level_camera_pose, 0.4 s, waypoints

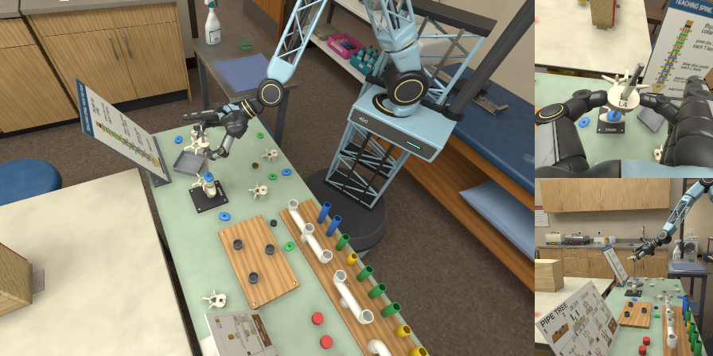R -161 638 636, -76 59 -29, -44 -14 89, 45, tips 0 -37 159, 30 108 170, 0 32 161, -30 98 176. Base. Camera 934, 6 78 62, 100 -8 0
R460660409424559471456486589045t500500500i500500500m500500500r500500500 B500500500

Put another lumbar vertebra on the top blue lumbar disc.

R459684409424558471456487589030t500503499m500494498
